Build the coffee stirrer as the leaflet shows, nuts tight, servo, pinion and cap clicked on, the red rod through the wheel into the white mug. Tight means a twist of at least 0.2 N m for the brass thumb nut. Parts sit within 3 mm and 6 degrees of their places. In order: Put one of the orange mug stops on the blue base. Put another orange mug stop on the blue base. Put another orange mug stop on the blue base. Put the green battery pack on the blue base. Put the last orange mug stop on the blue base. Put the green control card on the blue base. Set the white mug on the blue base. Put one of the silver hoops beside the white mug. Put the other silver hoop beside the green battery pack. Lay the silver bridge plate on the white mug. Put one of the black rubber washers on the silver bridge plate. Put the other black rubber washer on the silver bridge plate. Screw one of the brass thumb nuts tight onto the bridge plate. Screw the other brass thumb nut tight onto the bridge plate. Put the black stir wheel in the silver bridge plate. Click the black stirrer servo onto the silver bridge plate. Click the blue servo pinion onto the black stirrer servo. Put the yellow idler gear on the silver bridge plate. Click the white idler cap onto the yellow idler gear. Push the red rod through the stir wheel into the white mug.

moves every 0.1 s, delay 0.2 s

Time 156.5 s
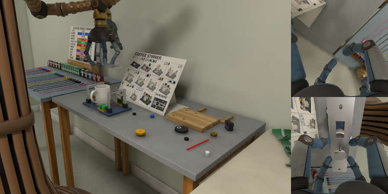C518 R446559556500600499400500501074t500453678i547503678m503546677r455497678e530443515 L440549647500600500425500434031t500525663i646500658m500475663r357500660e337489638

R501529498
R501514498
hold
hold
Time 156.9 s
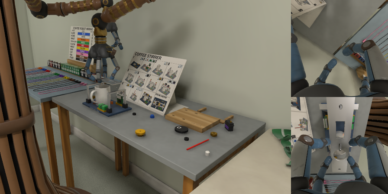C518 R446578556500600500400500501074t500453678i547503678m503546677r455497678e528457516 L441549647500600500425500434031t500525663i646500658m500475663r357500660e337489638

hold
hold
hold
R501500499
R501500498
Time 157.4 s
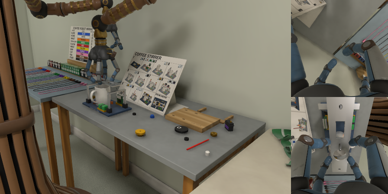C518 R446579556500600500400500501074t500453678i547503678m503546677r455497678e528458516 L440549647500600500425500434031t500525663i646500658m500475663r357500660e337489638

hold
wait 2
R501500499
R502502498500499500500
R502504498
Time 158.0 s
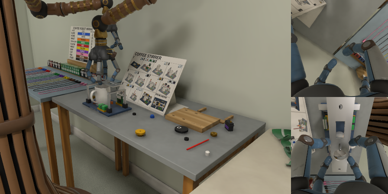C518 R446579556500600500400500501074t500453678i547503678m503546677r455497678e528458516 L440549647500600500425500434031t500525663i646500658m500475663r357500660e337489638

R501504498
R500503498
R500503498
R500503499
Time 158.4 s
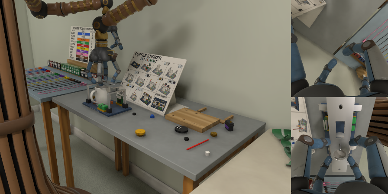C518 R447581556500600500400500500074t500453678i547503678m503546677r455497678e528459515 L440549647500600500425500434031t500525663i646500658m500475663r357500660e337489638

hold
hold
hold
R500501498
